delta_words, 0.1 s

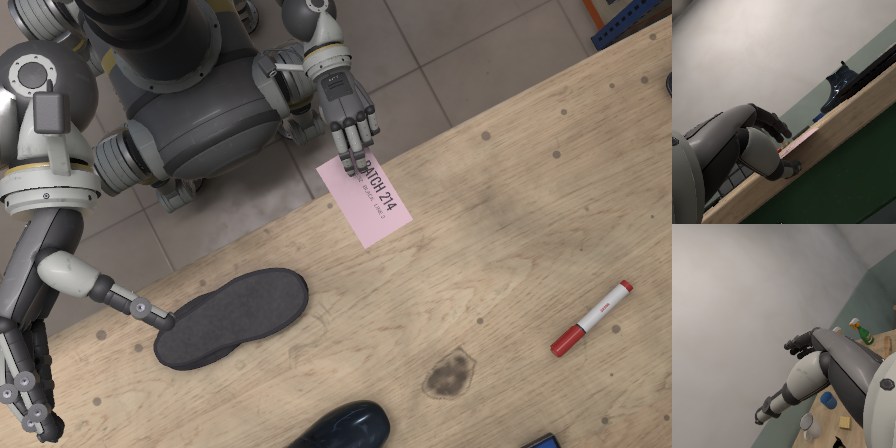R -153 494 -69, 69 0 -72, -71 -16 -69, 81, tips 13 -10 103, 18 89 104, 3 90 105, -11 90 102, -24 88 86. L 19 994 145, 28 58 -77, -20 82 54, 32, tips 12 -17 104, 20 -61 105, 5 -64 105, -8 -34 55, -18 -33 50. Camera 998, 0 100 6, 100 0 0

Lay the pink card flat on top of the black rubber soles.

R right 0 L right 0 close 7t500497500i500505500m500505500r500500500l500500500
